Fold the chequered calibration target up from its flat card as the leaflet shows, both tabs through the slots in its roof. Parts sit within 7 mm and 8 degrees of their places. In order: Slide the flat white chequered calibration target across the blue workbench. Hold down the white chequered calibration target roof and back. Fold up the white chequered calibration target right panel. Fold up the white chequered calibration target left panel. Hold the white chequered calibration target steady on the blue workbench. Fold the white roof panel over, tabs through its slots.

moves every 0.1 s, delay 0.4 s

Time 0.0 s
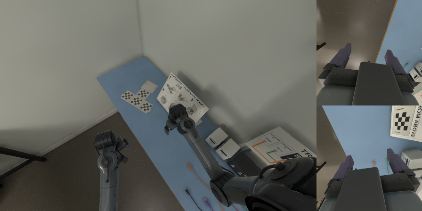C559 R525699328500600500580500559094e568654248 L449687289500600500581500559094e462649201

hold
B504500505
B512500519
B524500537
B534499551
B540498560
B541497562
B537496557
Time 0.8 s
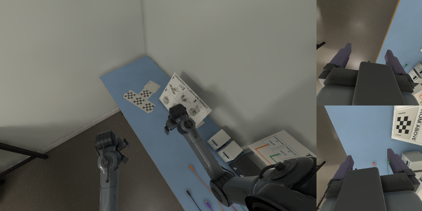C559 R525699328500600500580500559094e568654248 L450687289500600500580500559094e462649201

B530496546
B519497531
B507499513
hold
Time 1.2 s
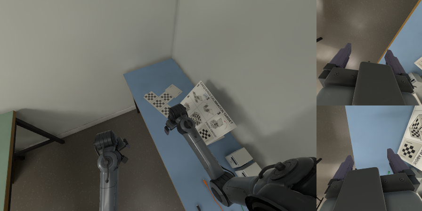C559 R525699328500600500580500559094e568654248 L449687289500600500580500559094e462649201

hold
hold
hold
hold
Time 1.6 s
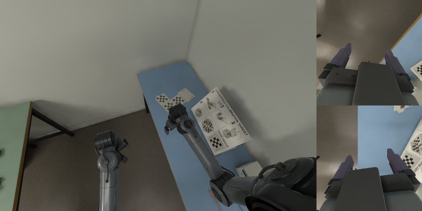C559 R525699328500600500580500559094e568654249 L450687289500600500580500559094e462649202

R503500511502505500478
R505500524504512499500
R508501537506518499500
R510501545508521499500
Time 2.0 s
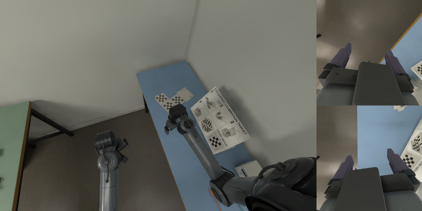C559 R525699328500600500580500559094e568654248 L449687289500600500580500559094e462649201

R511501548509523499500
R511501548509523499500
R511502548510523500500
R511502548511523500500
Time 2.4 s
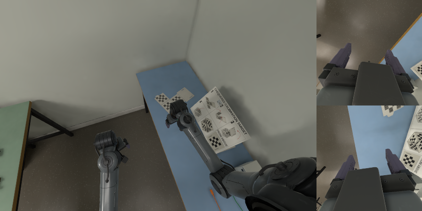C559 R528700342502600508592495538072e569653258 L449687289500600500580500559094e462649201

R511502548512523500500
R511502548512523500500
R511502548512523500500
R511502547513522500500
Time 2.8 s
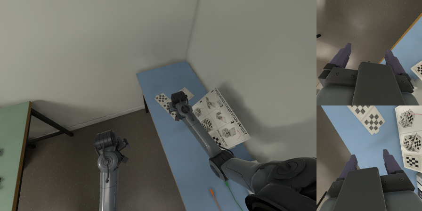C559 R534701366510597522600491497072e570650272 L449687289500600500580500559094e462649201

R511502546513522499500
R511503544513521499500
R509501536511516499500
R506501523507511499500
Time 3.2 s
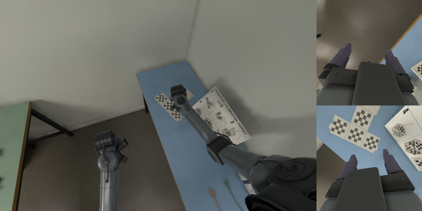C559 R538702385518592533594494466072e567644286 L449687289500600500580500559094e462649201

R502501511504506499500
hold
R499501499
R500501499
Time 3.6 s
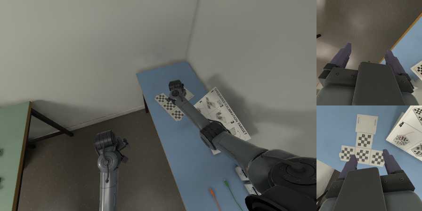C559 R543702401529586541582499443072e559636298 L449687289500600500580500559094e462649201

hold
hold
R500501500 L500501500
R500505500e500505500 L500505500e500505500
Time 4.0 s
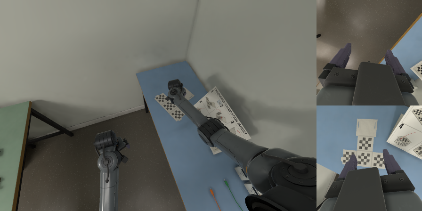C559 R543703401530586542581500441072e558635298 L449687289500600500580500559094e462649201

R500510500e500511500 L500510500e500511500
R500516499e501517500 L500515499e500516500
R500520500e500519500 L500519500e500519500
R500524500e499520500 L500524500e500521500
R500526500e498520500 L500526500e501521499
R500523500e499520500 L500524500e501521499
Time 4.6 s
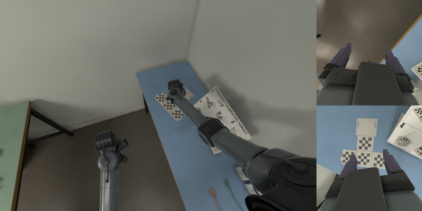C559 R543703401530586542581500442072e558636298 L449687289500600500580500559094e462650201

R500520500e500521500 L500521500e500520500
R500519501e500521500 L500519501e500520500
R500521500e500521500 L500520500e500521500
R500521500e500521500 L500521500e500521500
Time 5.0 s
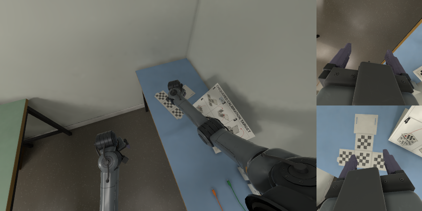C559 R543705401530586542581500442072e557636299 L449689289500600500580500559094e463650201

R500521500e500521500 L500522500e500521500
R500520500e501521500 L500520500e500521500
R500520500e501521500 L500519500e500521500
R501520500e500521500 L500520500e500521500
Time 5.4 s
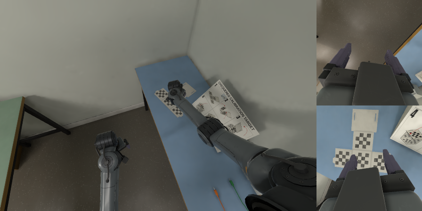C559 R543704401530586542581500442072e557635299 L449689289500600500580500559094e463649201

R500521500e500521500 L500521500e500521500
R499521500e500521500 L500522500e500521500
R500520500e500521500 L500521500e500521500
R500520500e500521500 L500520500e500521500
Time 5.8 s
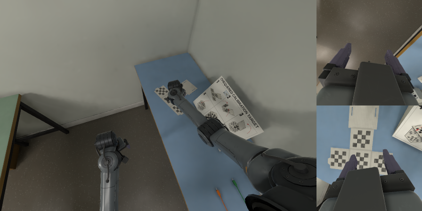C559 R543704401530586542581500442072e557636299 L449689289500600500580500559094e463650201

R500521500e500521500 L500520500e500521500
R500522500e500521500 L500521500e500521500
R500520500e501521500 L500520500e499521500
R500516500e502522499 L500516500e499520501
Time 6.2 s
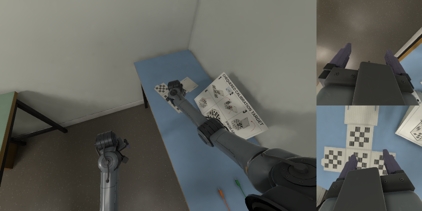C559 R543704401530586542581500442072e557635299 L449689289500600500580500559094e463649201

R500511500e502518499 L500511500e499516501
Re501509499 L500505500e500508501
R500501500
hold
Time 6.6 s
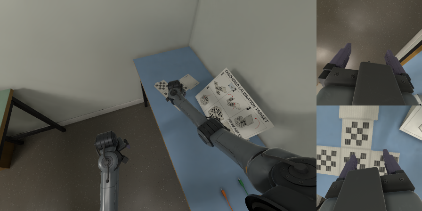C559 R543703401530586542581500442072e558635298 L449688289500600500581500559094e462649201

hold
R500501500
hold
R503506502
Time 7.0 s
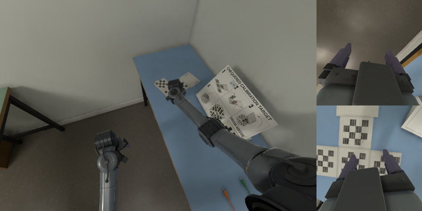C559 R543702401530586542581500442072e558635298 L449687289500600500580500559094e462649201

R508515504
R508518502
R503514500500500501500
R500510499
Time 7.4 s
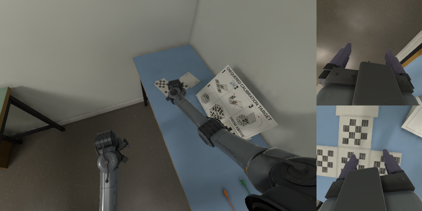C559 R543703401530586542581500442072e558635299 L449687289500600500580500559094e462649201

R500508498
R500509497
hold
hold
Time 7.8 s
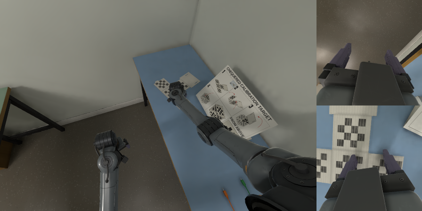C559 R545709402530586542581500441072e557634300 L449687289500600500580500559094e462649201

R499509495
R499509493500498500500
R498510488500497500500
R497510483499496501500
R496510477498495501500
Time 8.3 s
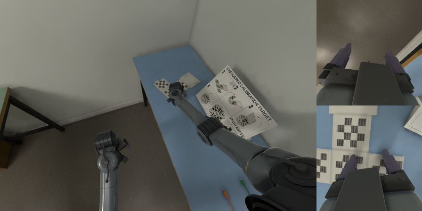C559 R545709402530586542581500441072e557634299 L450687289500600500580500559094e462649201

R496510473499494500500
R497510471499493500500
R498510471499493501500
R499510471498492501500
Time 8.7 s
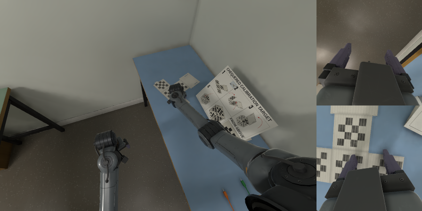C559 R544709399528585544584501445072e560639294 L449687290500600500580500559094e462649201

R499510472498492501500
R499510472498492501500
R499510472498491501500
R500510473499490500500
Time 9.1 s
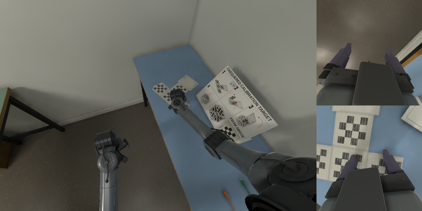C559 R543709390524584548589501455072e568645284 L449687290500600500580500559094e462649201

R500510473499490500500 L500501497
R501510473499491500500
R501510473498492501500
R501510474498493501500
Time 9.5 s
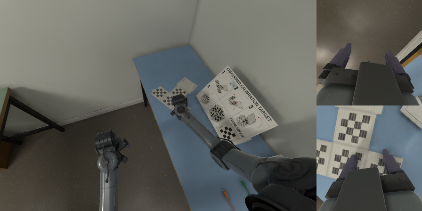C559 R542709382517584551595500467072e575649274 L449687290500600500580500559094e462649201

R501510474498493500500
R501510474497492500500
R502510475497492501500
R502510474497491501500
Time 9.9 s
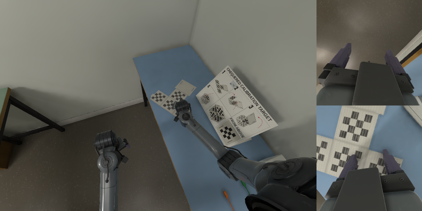C559 R542709374510583554598500480072e581651265 L449687290500600500580500559094e462649201

R502510473497489500500
R502510473498489500500
R502510474498491500500
R503510474498491500500
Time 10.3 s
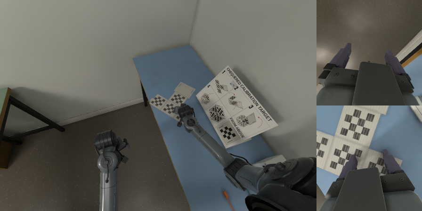C559 R542709365503583555600500494072e585652257 L449687290500600500580500559094e462649201

R503510474498491500500e511498481
R504510473497491500500
R504510473497491500500
R504510474498491500500
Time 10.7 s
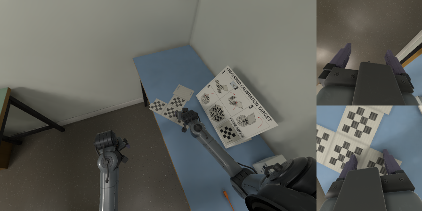C559 R543709359496583556600500507072e590651248 L449687290500600500580500559094e462649201

R503510474498491500500
R504510473497493500500
R504510473497494499500
R505510473497493499500
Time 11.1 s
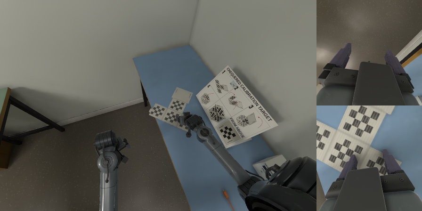C559 R544709350487582555597500523072e595650241 L449687290500600500580500559094e462649201

R505510473497492500500
R505510473498491500500
R505510473498490499500
R505510473497490499500
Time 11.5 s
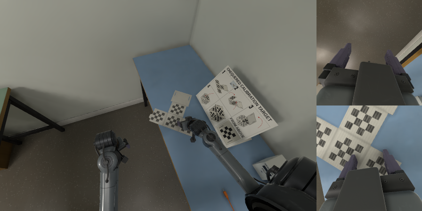C559 R545709342482582554595500533072e599648234 L449687290500600500580500559094e462649201

R505510473497490499500
R506510473497490499500
R506510472497490499500
R506510472497490499500
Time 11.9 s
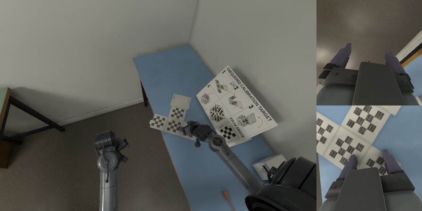C559 R547709335475582552590500544072e604644229 L449687290500600500580500559094e462649201

R506510472497490498500
R507510472497490498500
R507510471497490499500
R508510471498492499500
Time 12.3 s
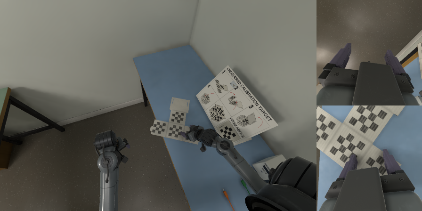C559 R548709326467582547582500557072e610640225 L449687290500600500580500559094e462649201

R508510472498493498500
R508510470497493498500
R508510470498491498500
R508510470498490498500
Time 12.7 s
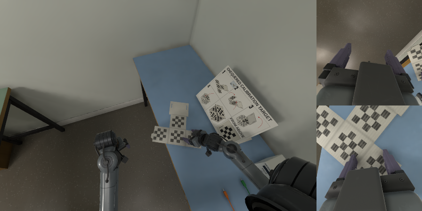C559 R551709317461581543574500567072e615635221 L449687290500600500580500559094e462649201

R508510470497490498500
R509510469498489498500
R509510469498490498500
R509510469498490498500
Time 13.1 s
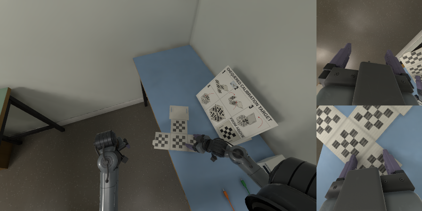C559 R553709309457581539567500574072e621630217 L449687290500600500580500559094e462649201

R510510468498490498500
R510510467498490498500
R510510468498491497500
R509510472498492497500
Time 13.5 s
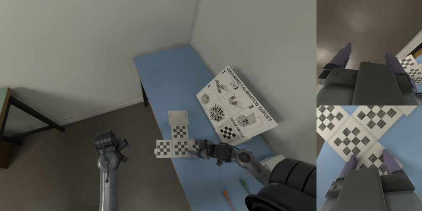C559 R556709299451581532555500584072e626624215 L449687290500600500580500559094e462649201

R507510478498494498500
R505510484498496498500
R504510488
hold
